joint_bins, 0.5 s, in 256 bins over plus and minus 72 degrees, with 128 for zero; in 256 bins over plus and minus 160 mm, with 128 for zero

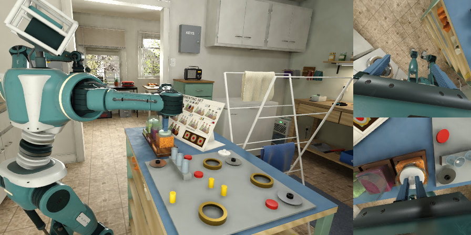R joints 87 65 -85 104 -91 92 -100, 443 -326 137, 0 0 -100, -65 -76 0, 16. L joints 144 53 -121 120 -57 88 -122, 352 221 288, 0 0 -100, 0 -100 0, 110. Torso joints 424. Base. Camera -434 -868 469, 85 46 -25, 48 -88 3

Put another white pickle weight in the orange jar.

127 128 127 128 127 126 128 1 128 128 128 128 128 128 128 255 128 128 128 128
